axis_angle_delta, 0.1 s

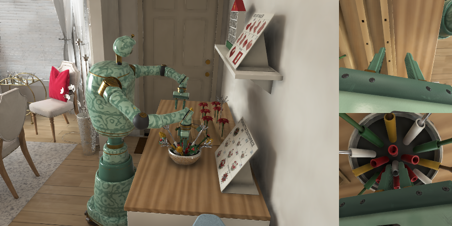R 515 -252 912, 0 -1 -100, -5 -100 1, 15. L 454 158 1014, -7 -22 -97, -98 21 2, 45. Base. Camera 547 -1755 1691, -8 93 -35, 100 9 2

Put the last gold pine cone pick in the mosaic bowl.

right position: -0.1 0.0 0.6; rotation: 0.00 0.00 1.00 18.0; gripper: 0.0
left position: 3.0 6.2 0.6; rotation: 0.69 -0.24 -0.69 8.0; gripper: 4.8
base: 0.0 0.0 0.0
